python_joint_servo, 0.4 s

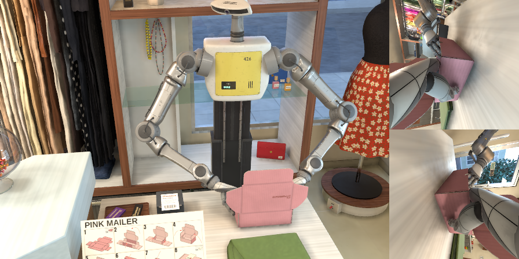R joints 17 37 -68 94 -13 -7 -8, 516 -48 33, 70 19 -69, -13 98 13, 4, tips 17 43 132, 25 63 135, 6 64 136, -12 65 132. L joints 12 51 -63 97 -13 -2 -3, 509 190 33, 68 -8 -73, 3 100 -8, 3, tips 19 -50 131, 25 -69 135, 7 -70 135, -11 -70 131. Torso joints 920. Base. Camera 1850 -230 1118, -89 1 -45, 2 100 -3
right.servo_j([0.298, 0.643, -1.195, 1.635, -0.226, -0.123, -0.132])
right.gripper.move(0.004)
right.move_thumb(0.017, 0.043, 0.132)
right.move_index(0.025, 0.063, 0.135)
right.move_middle(0.006, 0.064, 0.136)
right.move_ring(-0.012, 0.065, 0.132)
left.servo_j([0.205, 0.884, -1.106, 1.695, -0.220, -0.035, -0.051])
left.gripper.move(0.003)
left.move_thumb(0.019, -0.050, 0.131)
left.move_index(0.025, -0.069, 0.135)
left.move_middle(0.007, -0.070, 0.135)
left.move_ring(-0.011, -0.070, 0.131)
torso.move(0.920)
base.move(0.000, 0.000, 0.000)

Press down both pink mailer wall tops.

right.servo_j([0.287, 0.630, -1.185, 1.614, -0.232, -0.106, -0.141])
right.gripper.move(0.001)
right.move_thumb(0.018, 0.060, 0.125)
right.move_index(0.023, 0.054, 0.130)
right.move_middle(0.006, 0.058, 0.133)
right.move_ring(-0.012, 0.063, 0.131)
left.servo_j([0.195, 0.870, -1.098, 1.678, -0.222, -0.030, -0.057])
left.gripper.move(0.000)
left.move_thumb(0.022, -0.082, 0.111)
left.move_index(0.023, -0.050, 0.127)
left.move_middle(0.006, -0.060, 0.132)
left.move_ring(-0.011, -0.066, 0.130)
